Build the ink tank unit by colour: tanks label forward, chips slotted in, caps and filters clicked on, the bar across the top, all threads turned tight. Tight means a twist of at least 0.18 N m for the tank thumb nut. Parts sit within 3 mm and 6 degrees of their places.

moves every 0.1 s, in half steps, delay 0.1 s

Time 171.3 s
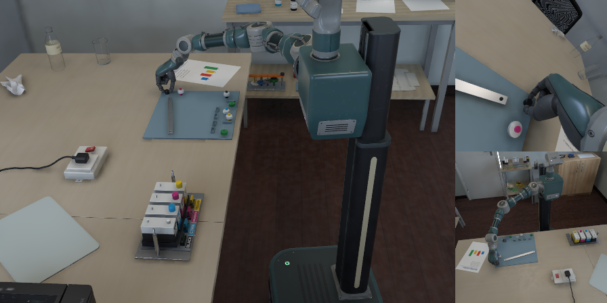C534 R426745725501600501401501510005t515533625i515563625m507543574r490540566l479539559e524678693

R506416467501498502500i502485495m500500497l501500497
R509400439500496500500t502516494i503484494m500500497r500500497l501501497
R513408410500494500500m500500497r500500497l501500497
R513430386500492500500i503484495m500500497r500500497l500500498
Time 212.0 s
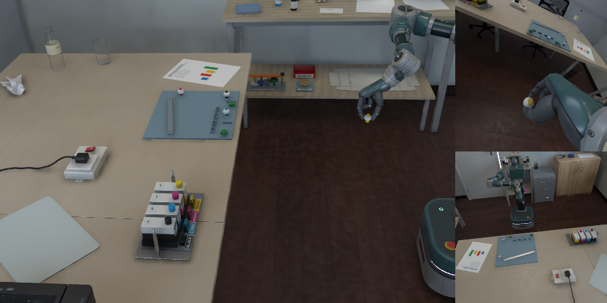C534 R613734641493597475404500529010t516529624i515563625m507545563r490543556l478542551e661680726

R502452499e500454500
R502450499e500454500
R501452497e500454500
R501454497e500456500
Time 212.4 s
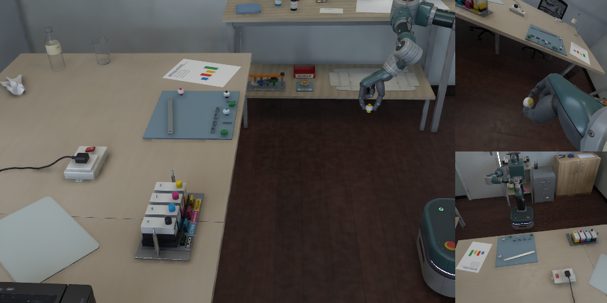C534 R613725641493597475404500529010t516529624i515563625m507545563r490543556l478542551e661672726

R501456497e500456500
R502458499e500458500
R502462499e500460500
R502468499e500464500
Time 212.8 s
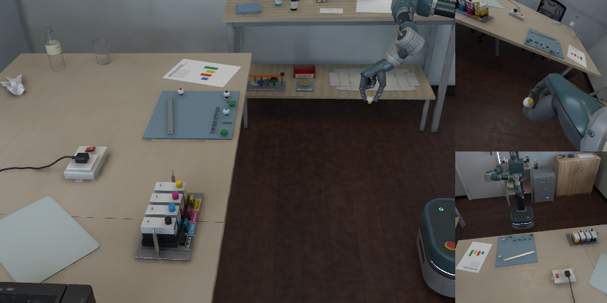C534 R613716641493597475404500529010t516529624i515563625m507545563r490543556l478542551e661663726

R502476496e499474498
R502484496e499484498
R502490499
hold
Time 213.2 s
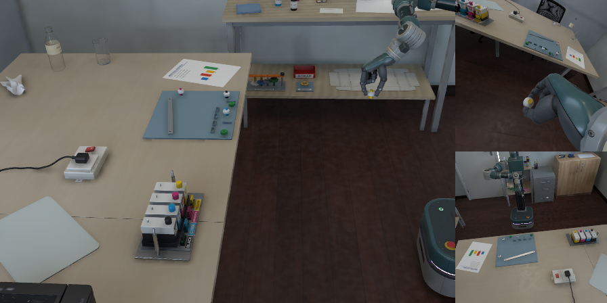C534 R613712641493597475404500529010t516529624i515563625m507545563r490543556l478542551e661657726

hold
hold
hold
B501501500
B505502501
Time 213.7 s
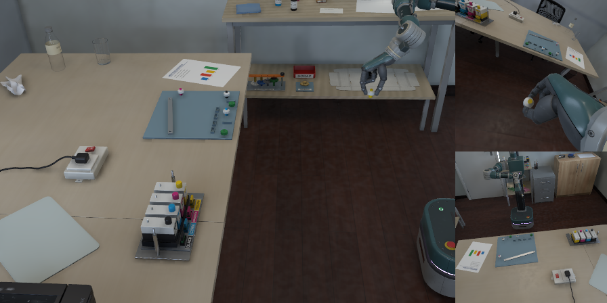C534 R613711641493597475404500529010t516529624i515563625m507545563r490543556l478542551e661656726

B510504502
B515507503
B519510503
B524512504
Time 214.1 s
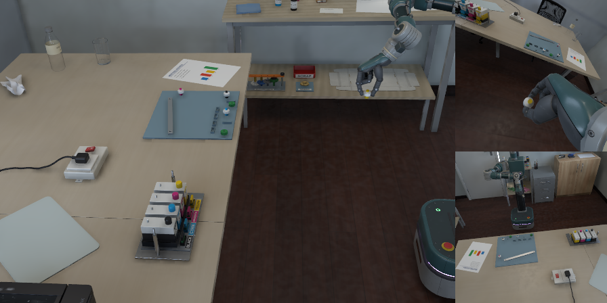C534 R607711639493597475404500529010t516529624i515563625m507545563r490543556l478542551e655656724

B528513505
B532515506
B536517506
B539519506
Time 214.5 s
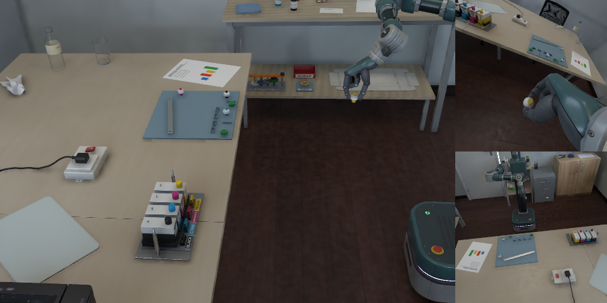C534 R595711634493597475404500527010t516529624i515563625m507545563r490543556l478542551e644656720

B542520507
B545522508
B549524509
B552525509
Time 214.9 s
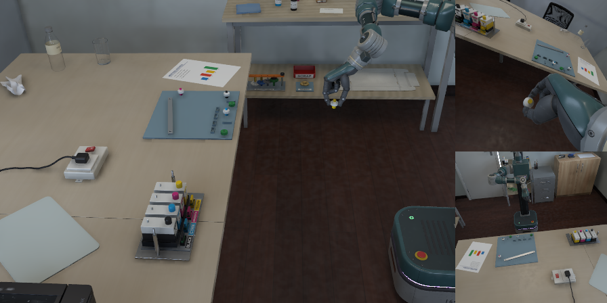C534 R576711624494597475403500525010t516529624i515563625m507545563r490543556l478542551e623656712

B554526509
B555526509
B556527510
B558528510
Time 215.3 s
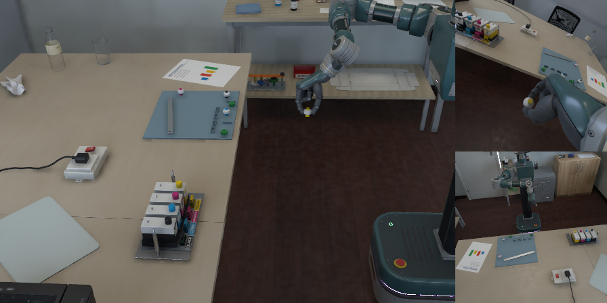C534 R552711613495597475403500523010t516529624i515563625m507545563r490543556l478542551e598656702

B559529510
B559529510
B559529511
B559529511
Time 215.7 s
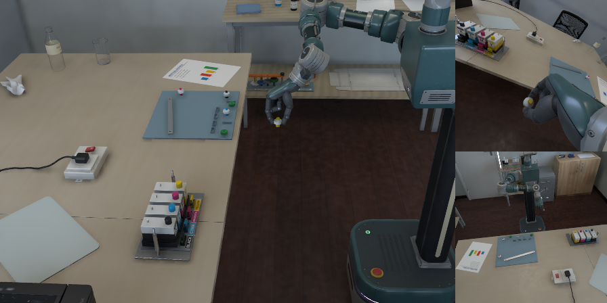C534 R523711597495597475402500519010t516529624i515563625m507545563r490543556l478542551e563656686

B559528510
B558528510
B557527510
B555527510
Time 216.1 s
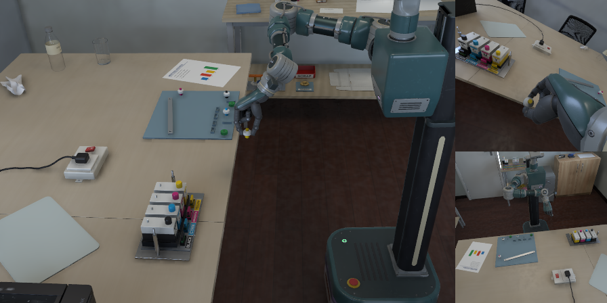C534 R498711582496597475401500516010t516529624i515563625m507545563r490543556l478542551e535656673

B553526509
B551525508
B549523508
B546522508
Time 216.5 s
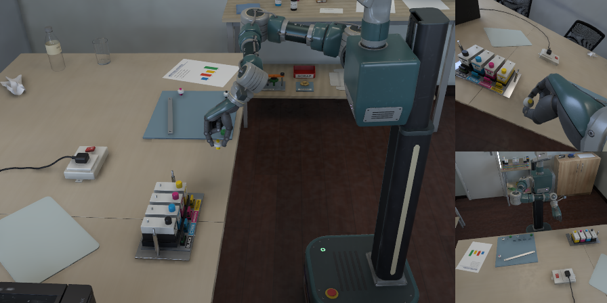C534 R477711569497597475401500514010t516529624i515563625m507545563r490543556l478542551e511656661

B542520508
B539518507
B535517506
B531515505
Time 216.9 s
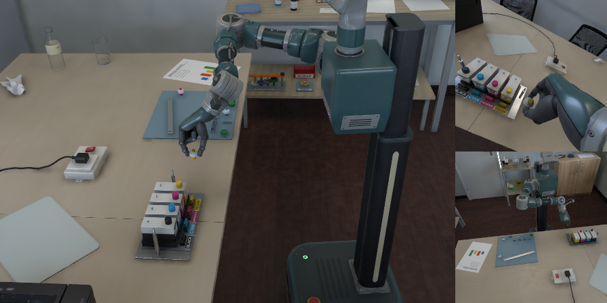C534 R462711559497597475401500512010t516529624i515563625m507545563r490543556l478542551e497656653

B527513504
B523511504
B519509503
B515507503
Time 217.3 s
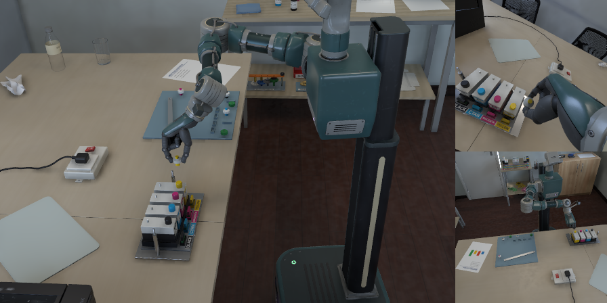C534 R451711552498597475401500510010t516529624i515563625m507545563r490543556l478542551e482656644

B510505502
B505503501
hold
hold
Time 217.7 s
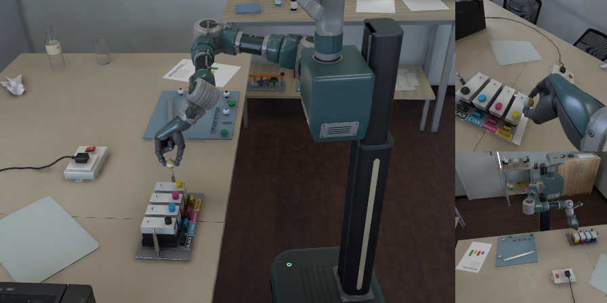C534 R448711550498597475401500510010t516529624i515563625m507545563r490543556l478542551e479656643

hold
hold
Rt500514496
hold
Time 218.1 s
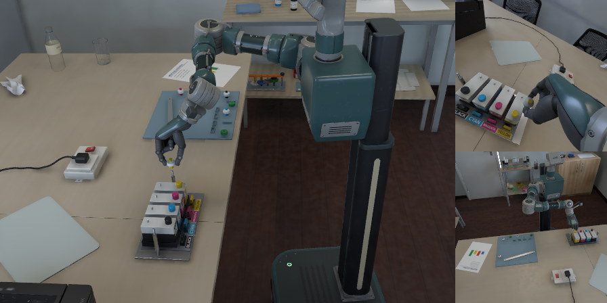C534 R448711550498597474401500510010t516529624i515563625m507545563r490543556l478542551e479656643

hold
R482500492502500499500
R460504486
R454526485502502496500
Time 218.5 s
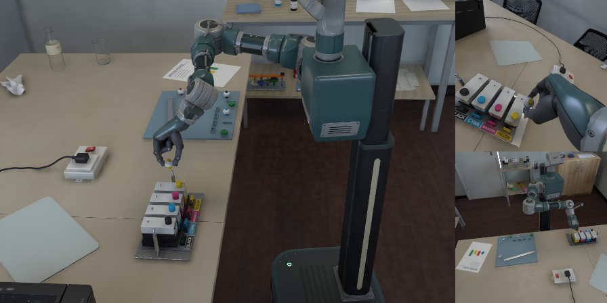C534 R445711549498597475401501510010t515529624i515563625m507545563r490543556l478542551e479656642

R463550487
R479552491
R491540496e498516497
R499520498e495506496
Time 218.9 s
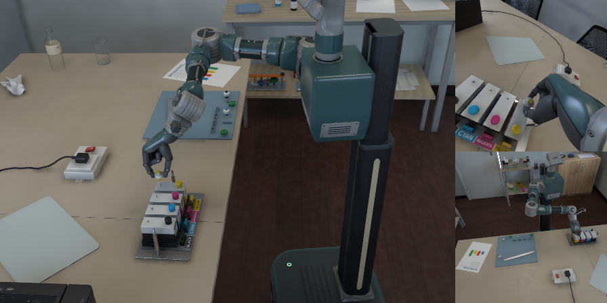C534 R438720547500597476401503511010t515529624i515563625m507545563r490543556l478542551e477662638

hold
R503498498500500500500
hold
hold
R502502499499500498500
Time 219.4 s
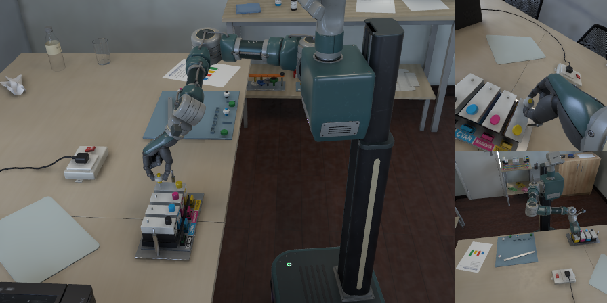C534 R438722547500597476401502511010t515529624i515563625m507545563r490543556l478542551e477662638

R502506499
R502508499
R502508499
R503508498
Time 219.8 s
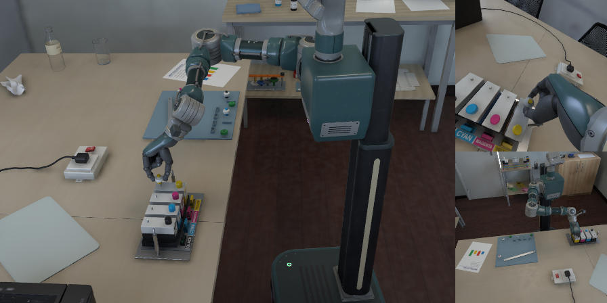C534 R438723547501597475401503511010t515529624i515563625m507545563r490543556l478542551e477663638

R503510498
R503510498
R502508499
hold
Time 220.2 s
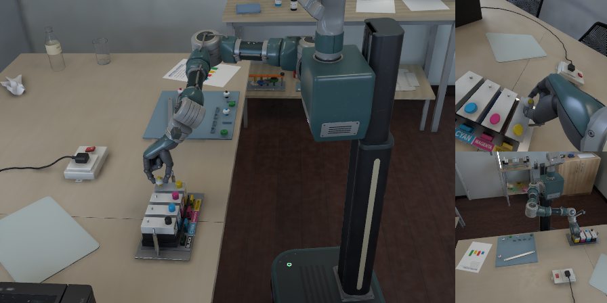C534 R438725547500597475401503511010t515529624i515563625m507545563r490543556l478542551e477664638

hold
Rt501511497i501490497
Rt500504499i500497499
Rt500499500i500501500
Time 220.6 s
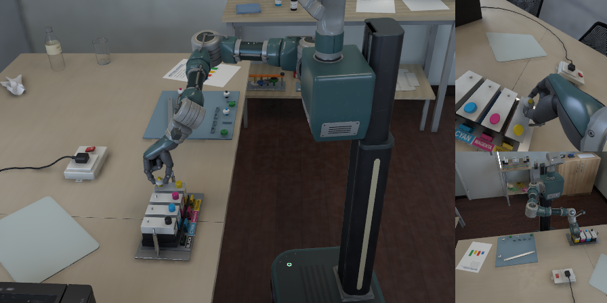C534 R438726547501597475401503511010t515529624i515563625m507545563r490543556l478542551e477664638

Rt500499500i500501500
Rt500498500i500501500
Rt500498500i500502500
Rt500496500i500504500
Rt500497500i500504500m500500501r500499501l500500501
Rm500499505r500498503l500498504
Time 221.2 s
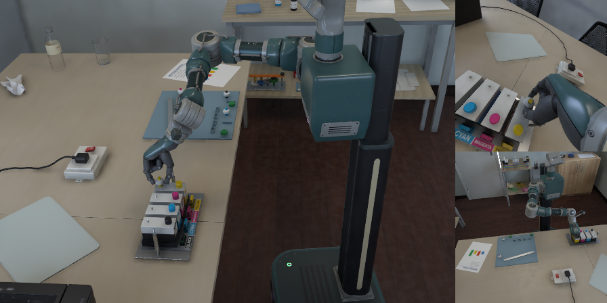C534 R438726547501597476401503511016t515525624i515567625m507545563r490543556l478542551e477665638

Rm499499506r501496505l500499503
R502498496m499500506r500498506l501499504
R501490495514500501500m500500506r500500504
R502480492529500502500m500500505r500501503l501498504
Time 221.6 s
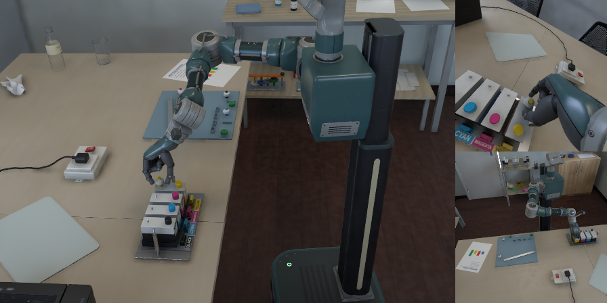C534 R438726547501597475401503511018t515524624i515570625m506544569r490540561l478541554e477665638

R503478489534500503500m500499503r500500502
R502480492533500502500m500500502r500500502l500499503
R501488497522500501500r500500502
R502494499
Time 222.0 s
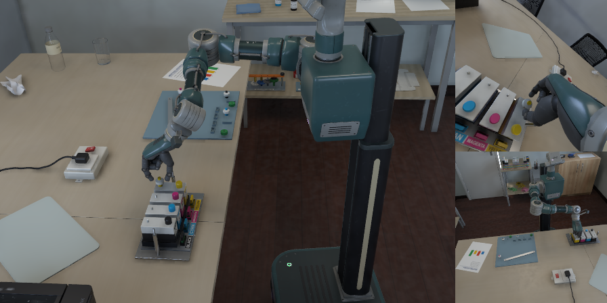C534 R439722546499600499401500511018t515523624i515570625m506543574r490540565l478539559e475658625

hold
R503498498500500500500t500502500i500497500
Rt500504500i500495500e500496496
Ri500495500
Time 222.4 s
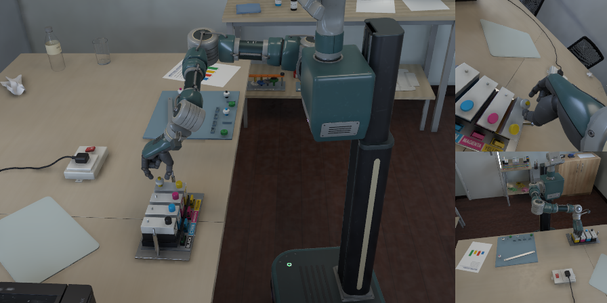C534 R439721547499600501401499511018t515524624i515570625m507544574r490540566l478539559e475657625

R501500497t500504500i500495500
Rt500503500i500495500
Rt500503500i500495500
Rt500503500i500494500
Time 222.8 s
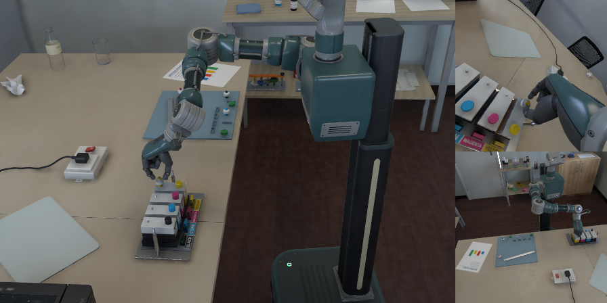C534 R438721547499600501401499511010t515529624i515563626m507544574r490540566l478539559e475657625

Rt500503500i501494500
Rt500504500i501494500
Rt500504500i501494500
Rt500504500i501494499
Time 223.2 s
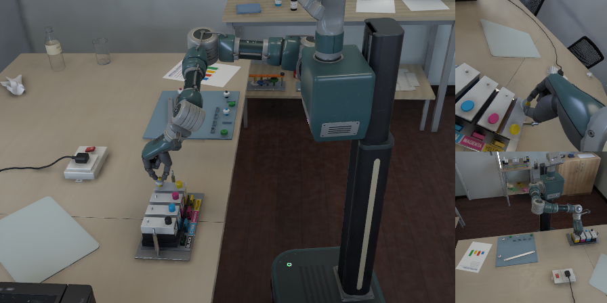C534 R439721547499600501401499511003t515532624i516556626m506544574r490540566l478539559e475657625

Rt500501499i500496498
Rt500507498i501491497m500500498r500500498l501500499
Rt501513496i502487495m500500497r500500497l501500497
R503502498t502514495i503486494m500500497
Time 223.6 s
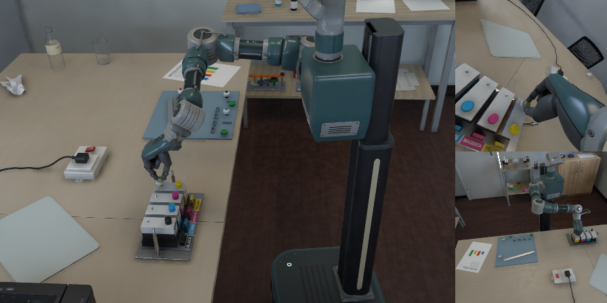C534 R438721547499600500401499511000t515533624i516554626m506544573r490541565l479539559e475657625

R503510498t502514496i503485494m500500497r500500497l501500497
R503520498m500500497r500500497
R503526498m500500497l501501498
R504532500m500500497r500500497l500500498
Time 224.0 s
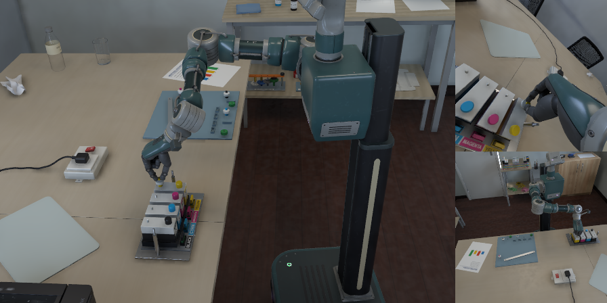C534 R438722546498600500401498511000t514535624i518554626m507544569r490540561l479539555e475658625

R504538500
R507544500i501484494m500500497r500501497l500500498
hold
Rm500500497r500501498l500501498
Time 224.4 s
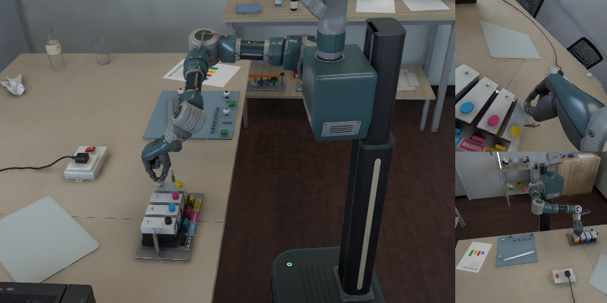C534 R438722546497600499401497511000t513535624i517553626m507544566r490540559l479539553e475658625

R506544503
hold
R506540503t503510497i502489496m500501499r500501499l500501500
R505522501501500497500t501504499i501496499m500501500r500501500l500500501
R503502498500500500500t500499500i500501500m500500501r500500501e501492502
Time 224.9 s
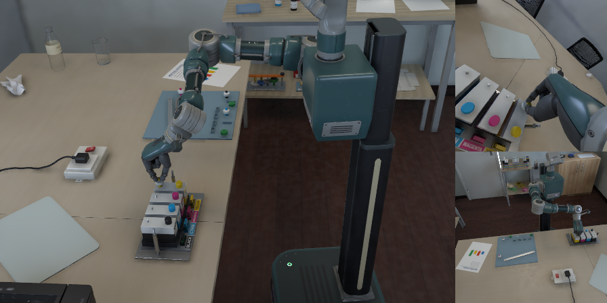C534 R438722546497600500401497511000t512534624i516553626m507544563r490542557l479540551e474658625

R503498498t500499500i500502500l500499500
Rt500499500i499502500r500499500
Rt500498500i499503500
R503494501
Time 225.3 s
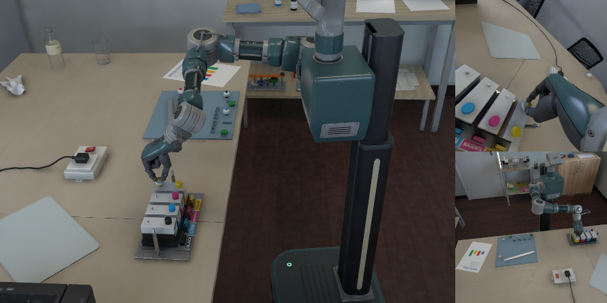C534 R438722546497600500401497511002t512532624i516555626m507544564r491541558l478540552e475657625

R501478511500502500500t501493500i499512499m500499503r500500502l501500502
R501462527500506500500t502495500i499510499m500499505r500499504l500501504
R501466566500516500500t502498500i499507500m500500504l501499505
R502482605500524500500t502501500m500500502r499500506l500499502e519488577
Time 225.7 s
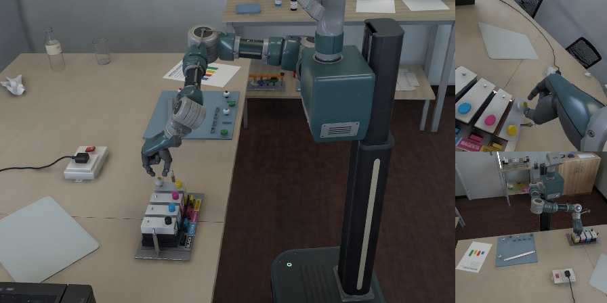C534 R438717550497600499401497514013t513526624i515565625m507543568r491540560l478540555e476654631

R502494628502528499500m500500502r499500504l500500502e528488597
R503498630502528499500r500501503l500500502e533494594
R502500628502528499500m500500502r500500502e539498593
R502502628502528499500m500500502l500500502e544502590
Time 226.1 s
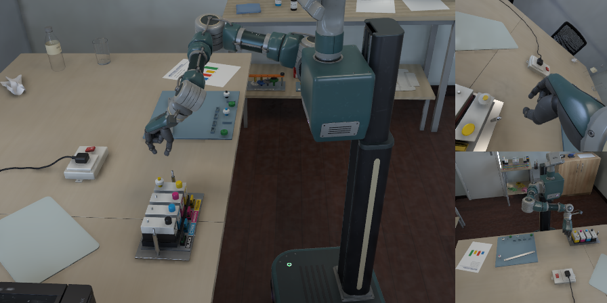C534 R438716577497600500406497534012t515528624i515566626m507543570r490541565l478539558e483653651

R502500628502528499500m500500502e551504589
R502500628502528499500m499500502e555504584
R503500630502528499500m499500502l501500501e560508581
R503500630500528500500m500500502e564510576
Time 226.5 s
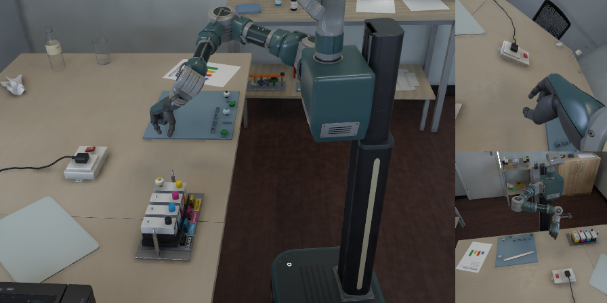C534 R438716601498600501413498550012t515528624i515566626m507543572r490540566l478539559e491653665

R502500628500528500500e567508570
R502500628502528499500e568506563
R502500628502528499500
R502498628502528499500
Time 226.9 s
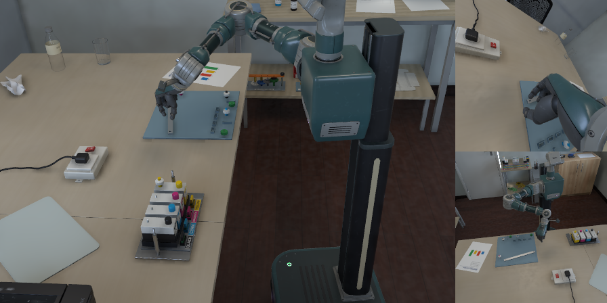C534 R439716629499600501425498566012t515528624i515566626m507543574r490540566l479539560e505655680

R502500628502528499500
R500500629500528500500e556506533
R500500629500528500500
R500498629500528500500
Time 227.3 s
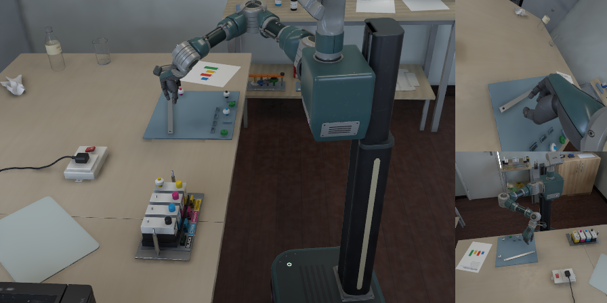C534 R439716657500600501440499580012t515528624i515566626m507543574r490540566l479539560e519657689

R503500630502530499500
R503502630502530499500
R502506628502528499500
R502510628501526502500e512502505
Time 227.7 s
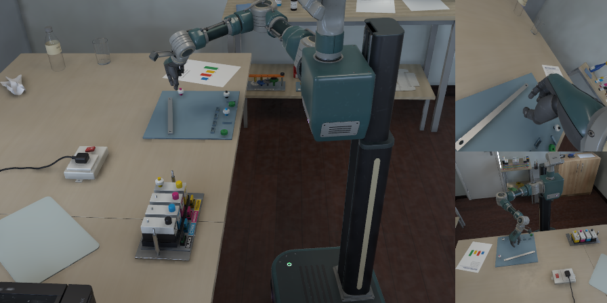C534 R439717688501600500461500592012t515528624i515566626m507543574r490540566l479539560e528660693

R500524625501526502500
R500538617501526502500
R502558593502522499500
R503568565502514499500
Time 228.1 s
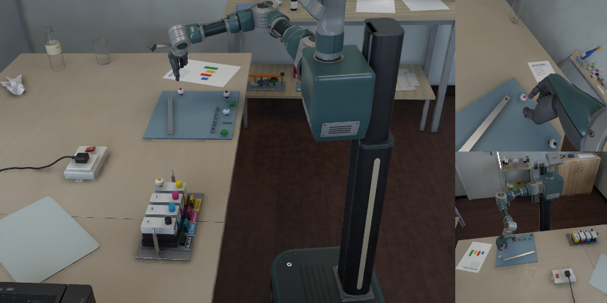C534 R439723714501600500479500598011t515528624i515566626m507543574r490540566l479539560e527662693

R503564533503508501500
R502550512
R502526499
hold
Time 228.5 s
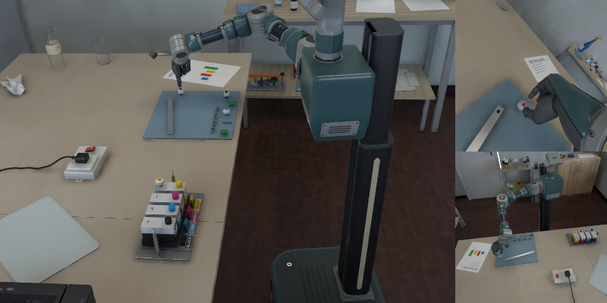C534 R440735721501600501484500599011t515528624i515566626m507543574r490540566l479539560e525664692

hold
hold
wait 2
R501496497
hold
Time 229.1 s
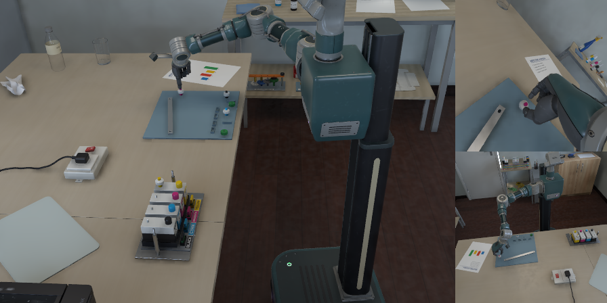C534 R440736721501600501484499599011t515528624i515566626m507543574r490540566l479539560e525665692

R501496495
hold
hold
hold
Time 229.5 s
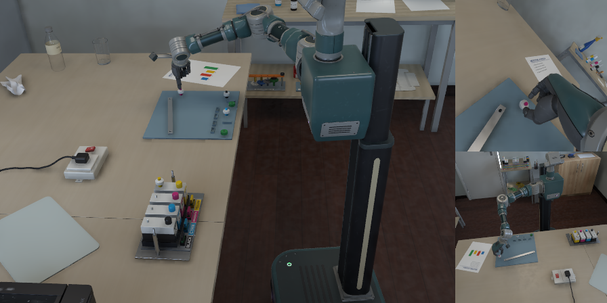C534 R439736721501600501484499599011t515528624i515566626m507543574r490540566l479539560e524664692

R505506504500502500500
R508512507
R507518505
R504518500t500502500i500496499
R502512496t500504501i501493500
